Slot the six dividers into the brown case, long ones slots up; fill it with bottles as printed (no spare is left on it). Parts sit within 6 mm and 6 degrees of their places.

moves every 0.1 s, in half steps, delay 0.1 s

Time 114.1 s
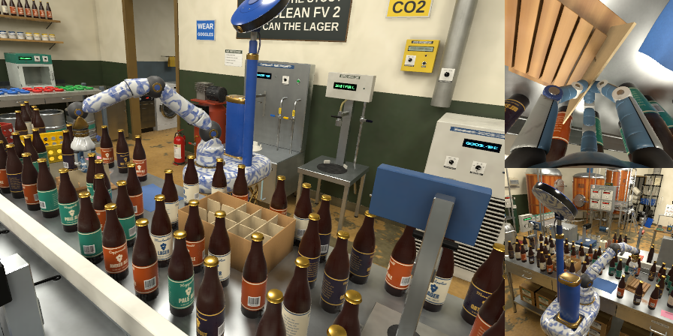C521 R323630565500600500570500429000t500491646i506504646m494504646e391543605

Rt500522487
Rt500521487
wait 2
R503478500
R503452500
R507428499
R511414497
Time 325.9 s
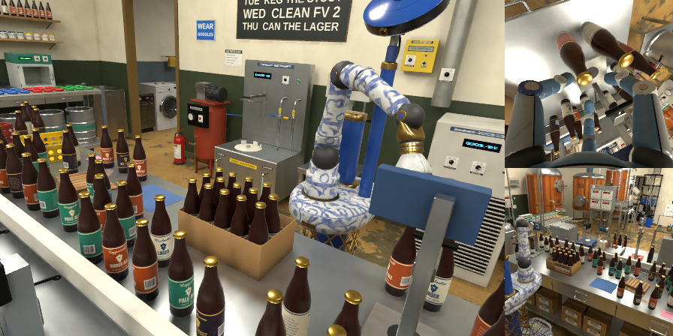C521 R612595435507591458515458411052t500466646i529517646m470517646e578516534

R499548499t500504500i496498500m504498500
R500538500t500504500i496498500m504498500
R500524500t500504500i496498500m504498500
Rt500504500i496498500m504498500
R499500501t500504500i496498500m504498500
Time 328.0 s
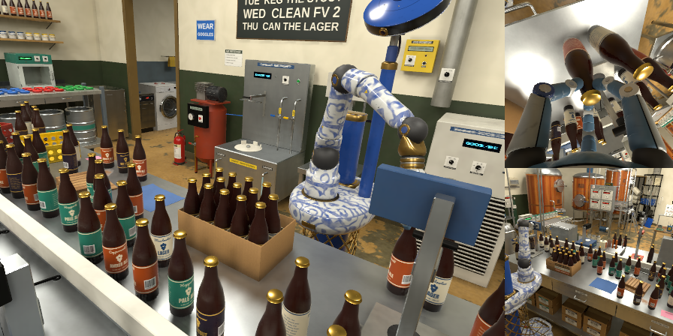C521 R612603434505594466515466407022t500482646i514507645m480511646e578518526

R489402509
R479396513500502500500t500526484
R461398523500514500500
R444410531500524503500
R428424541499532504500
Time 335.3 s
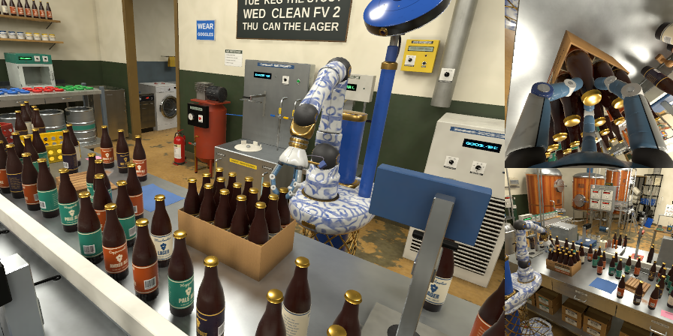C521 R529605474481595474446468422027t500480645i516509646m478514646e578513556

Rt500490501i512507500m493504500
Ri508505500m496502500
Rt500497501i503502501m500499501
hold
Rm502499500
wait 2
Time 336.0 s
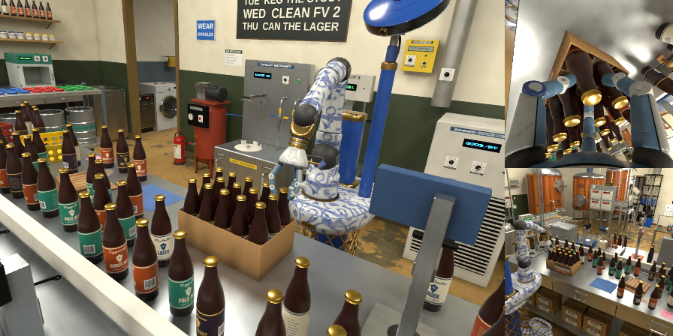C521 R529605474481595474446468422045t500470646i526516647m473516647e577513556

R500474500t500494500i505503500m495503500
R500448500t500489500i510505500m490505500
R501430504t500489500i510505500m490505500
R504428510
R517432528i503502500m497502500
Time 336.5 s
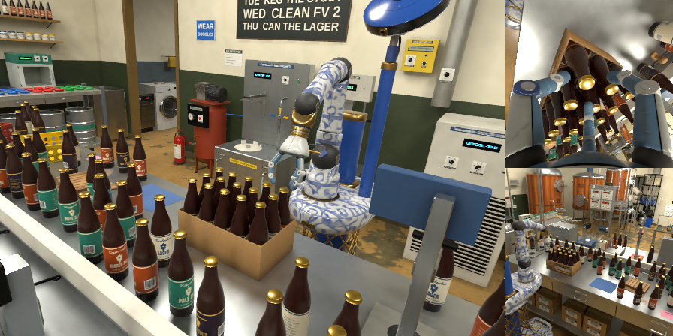C521 R530592475481595474446468422067t500458647i536521647m464521647e580513561

R530442549
R540454568
R543466573
R536478563
R526486545
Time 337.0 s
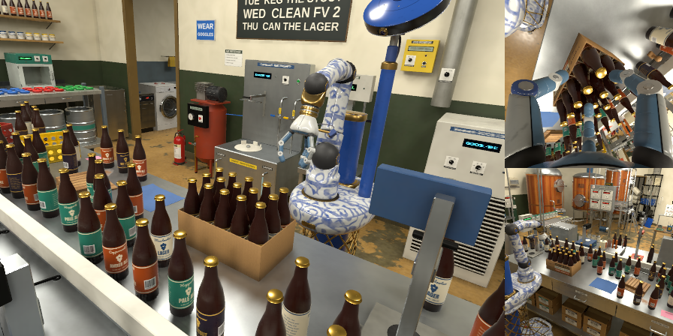C521 R539581491481595474446467422069t500457647i537521647m463521647e590517579

R513492524
hold
R500500500
hold
hold
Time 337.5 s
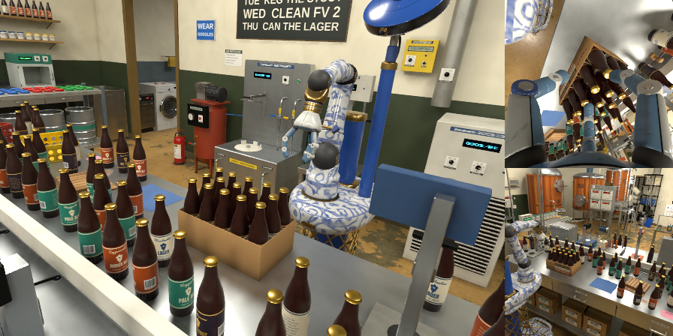C521 R541580494481595474446468422069t500457647i537521647m463521647e592518582

hold
hold
hold
hold
hold
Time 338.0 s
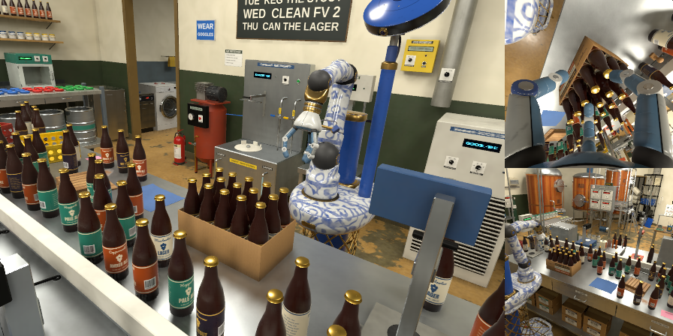C521 R541580494482595474446468422069t500457647i537521647m463521647e592518581

hold
hold
hold
hold
hold
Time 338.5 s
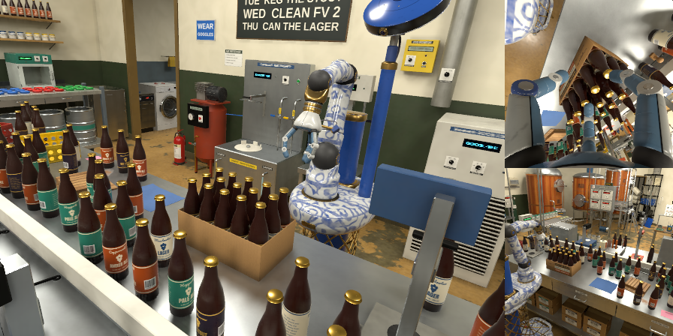C521 R541580494482595474446468422069t500457647i537521647m463521647e592518581

done
